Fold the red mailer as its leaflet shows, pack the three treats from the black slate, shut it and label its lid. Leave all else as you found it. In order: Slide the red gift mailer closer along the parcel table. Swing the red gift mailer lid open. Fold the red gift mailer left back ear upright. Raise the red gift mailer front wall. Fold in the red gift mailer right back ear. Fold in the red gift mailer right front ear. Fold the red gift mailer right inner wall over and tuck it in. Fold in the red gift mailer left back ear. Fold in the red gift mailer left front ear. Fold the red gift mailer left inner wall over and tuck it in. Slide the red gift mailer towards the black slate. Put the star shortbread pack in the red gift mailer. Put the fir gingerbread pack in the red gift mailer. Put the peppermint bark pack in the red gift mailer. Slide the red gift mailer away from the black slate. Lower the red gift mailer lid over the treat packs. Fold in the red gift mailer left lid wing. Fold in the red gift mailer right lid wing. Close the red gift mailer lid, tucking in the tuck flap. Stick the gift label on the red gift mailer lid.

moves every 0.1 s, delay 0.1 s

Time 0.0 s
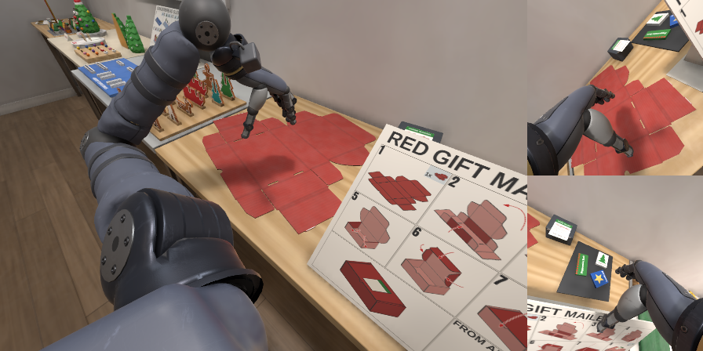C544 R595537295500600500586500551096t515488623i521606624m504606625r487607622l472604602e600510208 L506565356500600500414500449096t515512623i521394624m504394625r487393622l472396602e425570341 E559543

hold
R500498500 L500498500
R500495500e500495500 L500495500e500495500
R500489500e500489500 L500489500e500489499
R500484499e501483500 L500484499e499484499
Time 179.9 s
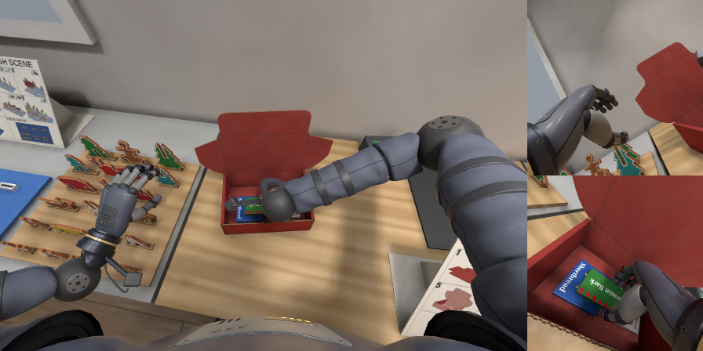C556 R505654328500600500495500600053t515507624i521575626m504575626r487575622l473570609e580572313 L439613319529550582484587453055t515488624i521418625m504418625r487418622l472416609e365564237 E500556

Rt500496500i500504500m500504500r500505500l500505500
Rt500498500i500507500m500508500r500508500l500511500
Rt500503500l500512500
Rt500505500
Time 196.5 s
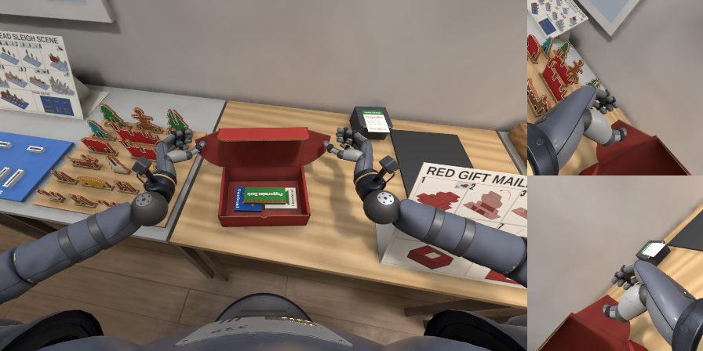C556 R550613356432514572572500569047t515516625i521578626m504578626r487578622l473581610e626593258 L457613355566514573574500433042t515480624i521424625m504423625r488422621l472421609e382599255 E500555

R481500498t499499500m500499500 L514500499500497500500
R494500500 L505500501
R500500500500501500500
hold
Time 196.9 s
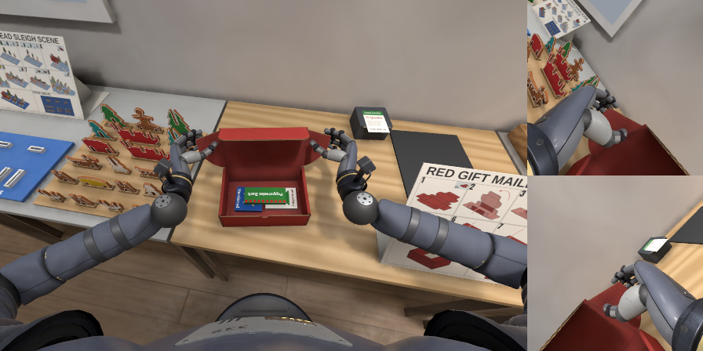C556 R542613356435514575575500566045t515517624i521577626m504577625r487577622l473579609e621598263 L463613355563514577577500437045t515483624i521423625m504423625r488422621l472421609e388605258 E500556

hold
hold
hold
R501500501
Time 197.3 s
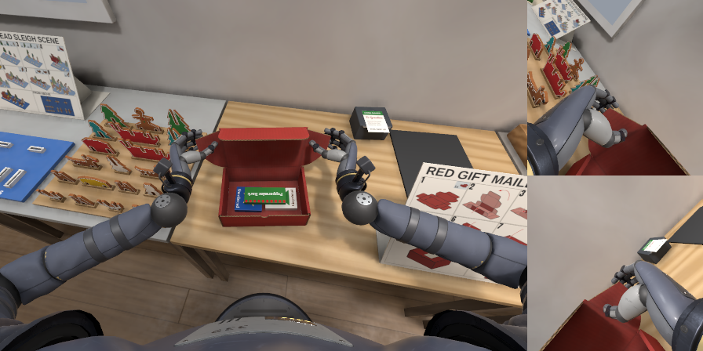C556 R542613356436514575576500565045t515517624i521577626m504577625r487577622l473579609e620599263 L463613355563514576577500437045t515483624i521423625m504423625r488422621l472421609e388605258 E500556

hold
hold
hold
R499500500500502500500t500505500i500495500m500495500r500495500l500497500 L500500499500497500500t500495500i500504500m500505500r500504500l500507500
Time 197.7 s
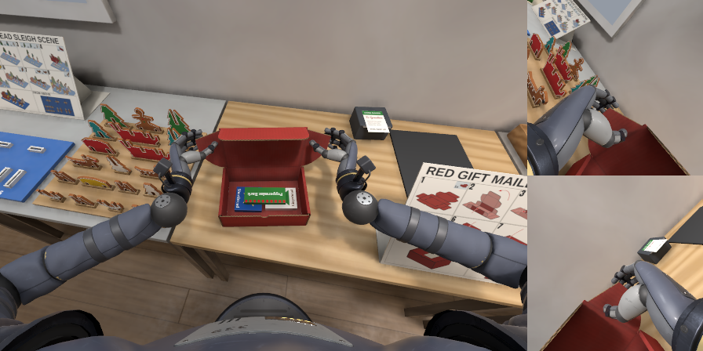C556 R542613356436514575576500565045t515517624i521577626m504577625r487577622l473579609e620599263 L463613355563514576577500437045t515483624i521423625m504423625r488422621l472421609e388605258 E500556

R499500499500505500500 L501500499500494500500
R499500498500507500500t500505500i500494500m500495500r500495500l499497500 L501500498500493500500i500504500m500505500r500505500l500506500
R499500498500507500500t500504500i500494500m500495500r500495500l499496500 L501500498500493500500t500497500i500504500m500505500r500504500l500506500
R499500498500507500500t500504500i500494500m500495500r500495500 L501500499500494500500t500497500i500504500m500505500r499504500l500505500
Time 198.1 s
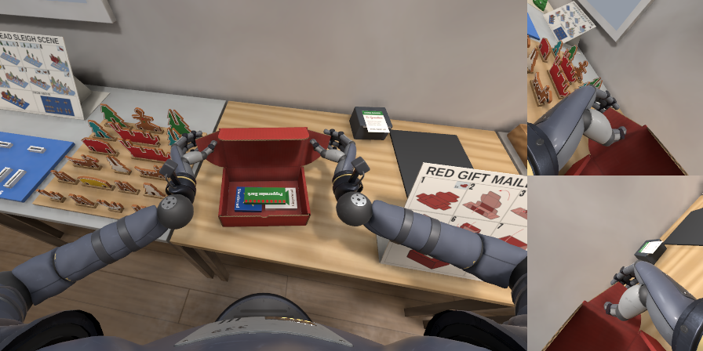C556 R542613356441514580581500559034t515522624i521571626m504571625r487572622l472576609e618601264 L463613355556514581582500443036t515479624i521428625m504429625r488427621l472428609e391608258 E500556

R499500498500507500500t500504500i500494500m500495500r500494500l500496500 L501500499500494500500t500497500i500504500m500505500r499504500l500505500
R499500498500507500500t500504500i500494500m500495500r500494500l500495500 L501500498500493500500t500496500i500504500m500505500r500504500l500505500
R498500497500506500500t500504500i500499500m500495500r500494500l500495500 L502500497500493500500t500501500i500504500m500505500r500504500l501500500
R497500496500506500500t500499500m500495500r500494500l501500500 L502500496500493500500i500504500m500505500r500504500
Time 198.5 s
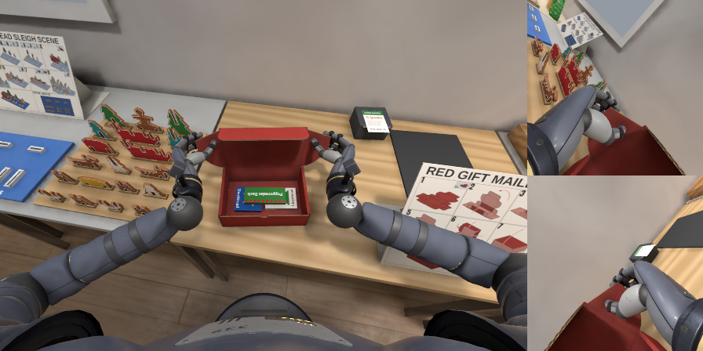C556 R542613356450514585586500551024t515526625i521565626m504565625r487564622l472571610e614605265 L463613354548514586587500451027t515477624i521433625m504435625r487432621l472433609e395612259 E500556

R497500496500507500500t500499500m500495500r500499500 L502500496500493500500i500504500m500505500r500504500
R497500495500507500500i500501500m500495500 L502500495500493499500i500504500m500505500r500504500e512508503
R497500495500507500500m500495500 L503500495500493499500i500504500m500505500r500504500
R497500495500506501500m500495500 L503499495500494500500i500504500m500505500r500504500l499500500
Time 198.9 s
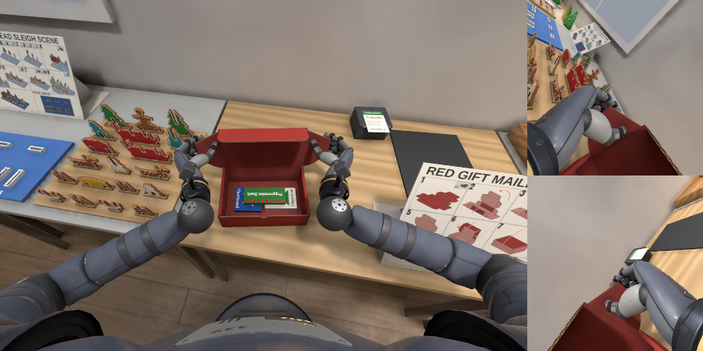C556 R542613354458514590591499542022t515525625i521566626m504558626r487564622l473572610e610609265 L463613353539514591592500460023t515478624i521438625m504442625r487438621l473431609e400616259 E500556

R497500494500506501500t500505499i500496499m500499499r500497499 L503499495500494500500i500504500m500505500r500504500
R495500492500503500500t501513497i500492498m500498498 L505500492500497500500i500504500m500505500r500504500
R492500490500499500500t502521494i500489497m500496497r500496499 L507500490500501500500t500494499i500501499m500500499r500507500l501501500
R490500490500496500500t502520494i499490497m501494497r501495498 L509500490500504500500t501486498i500505498m500501499
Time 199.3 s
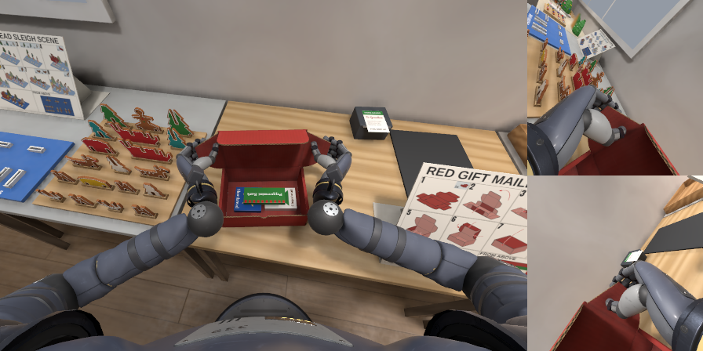C556 R541613351464514592593500536014t515531623i521563625m504557625r487563622l473572610e606612265 L465613350534514593594500466018t515478624i521442625m504448625r487442621l472429609e405619259 E500556

R490500490500496500500t502514495i499491497m501493497r501494498l500498500 L510500491500504500500t502478495i499509497m500504498r501503499l501502500
R489500492500496500500t501510497i499494498m501492497l500497499e501499501 L511501492500504499500t502481495i499509497m500505498r501503499l501501500
R489500492500496501500t501507498m500491497l500499500 L512500492500504499500t501486496i499507498m500506498r501504498l500502500
R486499490500500501500m500491496r500496499l500499500 L515500490500500500500t501490497i500507498m501509496l500501500
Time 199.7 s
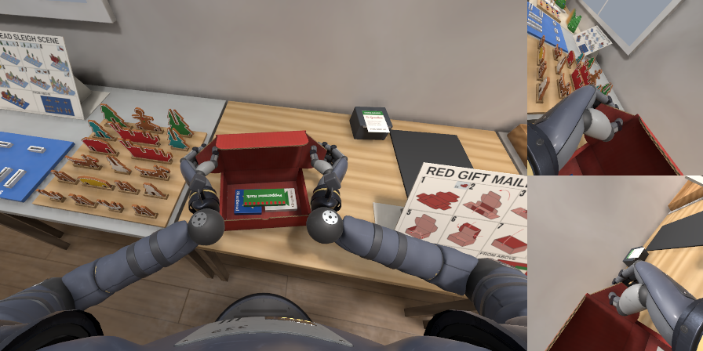C556 R537613347459514590591499542000t515542621i520556623m505556625r488559621l473570609e606612264 L469613346539514591592500461000t516462621i520448623m504447625r488444622l473430609e404619258 E500556

R484500487500504501500t501506498i500495499m500490496 L517501487500496500500i500509497m501511495r500506498
R486503485500504500500t501506498i500495499r500500501 L515503485500496499500t501490497i500509497r500505498l500501500
R490506483500502500500t501508497m501490496l500499500 L511506484m500510496
R490508481m501489495 L510509483500500499500
